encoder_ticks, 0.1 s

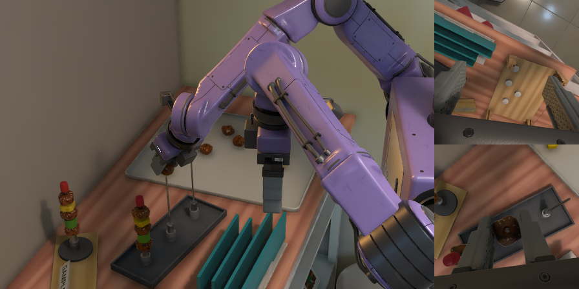R joints 144 -5 27 93 -39 -63 -59, 583 -135 219, 39 -39 -84, -71 -71 0, 33. L joints 152 49 70 116 94 124 -159, 342 165 402, 0 0 -100, 0 100 0, 94. Torso joints 819. Base. Camera 313 1070 1089, 11 -82 -56, -99 -11 -3
3684,1987,2353,3102,1607,1326,1378,33,3775,2609,2843,3368,3116,3455,234,94,819,0,0,2048

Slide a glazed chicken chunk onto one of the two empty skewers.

3676,1981,2349,3103,1600,1337,1384,30,3775,2609,2843,3369,3116,3455,234,94,819,0,0,2048
